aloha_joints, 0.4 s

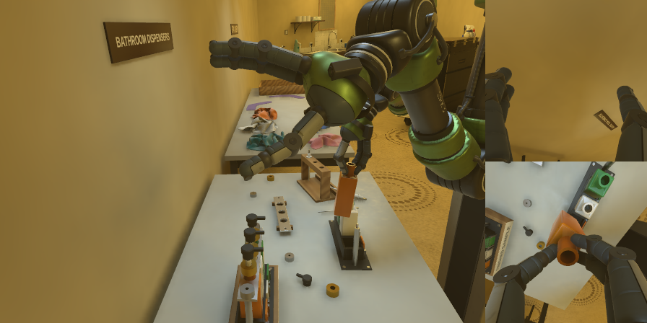R joints -59 -21 135 -23 -75 -156, 279 7 280, 9 -3 -100, -85 -53 -6, 12, tips 0 -16 145, 12 14 146, -12 13 146. L joints 35 3 141 -11 -86 -46, 512 495 571, 96 28 -8, -25 64 -73, 126, tips 0 75 145, 12 -74 147, -12 -74 147. Torso joints 838. Base. Camera 465 862 653, 11 -92 -37, -99 -9 -7
[0.613, 0.044, 2.466, -0.187, -1.509, -0.807, 1.00, 0.000, 0.075, 0.145, 0.012, -0.074, 0.147, -0.012, -0.074, 0.147, -1.035, -0.371, 2.349, -0.393, -1.315, -2.720, 0.10, 0.000, -0.016, 0.145, 0.012, 0.014, 0.146, -0.012, 0.013, 0.146, 0.838, 0.000, 0.000, 0.000]

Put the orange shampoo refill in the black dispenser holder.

[0.613, 0.044, 2.467, -0.187, -1.511, -0.808, 1.00, 0.000, 0.075, 0.145, 0.012, -0.074, 0.147, -0.012, -0.074, 0.147, -1.128, -0.395, 2.192, -0.385, -1.183, -2.717, 0.00, 0.000, 0.008, 0.133, 0.012, -0.008, 0.135, -0.012, -0.008, 0.137, 0.838, 0.000, 0.000, 0.000]
